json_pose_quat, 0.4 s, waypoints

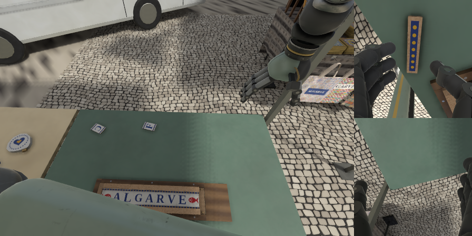R 532 -174 453, 0 0 -100, 0 100 0, 126, tips 0 -75 145, 23 74 147, 0 74 147, -23 74 147. L 86 517 73, -4 0 -100, 95 -31 -4, 47, tips 0 33 145, 23 -32 147, 0 -32 147, -23 -32 147. Base. Head 14 53. Camera 125 20 810, 58 14 -80, 24 -97 0
{"right": {"position": [0.532, -0.174, 0.453], "rotation": [0.001, 0.000, -1.000, 0.001], "gripper": 0.126, "thumb": [0.000, -0.075, 0.145], "index": [0.023, 0.074, 0.147], "middle": [0.000, 0.074, 0.147], "ring": [-0.023, 0.074, 0.147]}, "left": {"position": [0.086, 0.517, 0.073], "rotation": [0.014, -0.809, -0.588, 0.015], "gripper": 0.047, "thumb": [0.000, 0.033, 0.145], "index": [0.023, -0.032, 0.147], "middle": [0.000, -0.032, 0.147], "ring": [-0.023, -0.032, 0.147]}, "base": [0.000, 0.000, 0.000], "head": [0.243, 0.925]}

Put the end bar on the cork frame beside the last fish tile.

{"right": {"rotation": [0.001, 0.000, -1.000, 0.000]}, "left": {"position": [0.085, 0.519, 0.043], "rotation": [0.012, -0.802, -0.597, 0.014], "gripper": 0.038, "thumb": [0.000, 0.028, 0.145], "index": [0.023, -0.027, 0.147], "middle": [0.000, -0.026, 0.147], "ring": [-0.023, -0.026, 0.147]}, "head": [0.241, 0.925]}
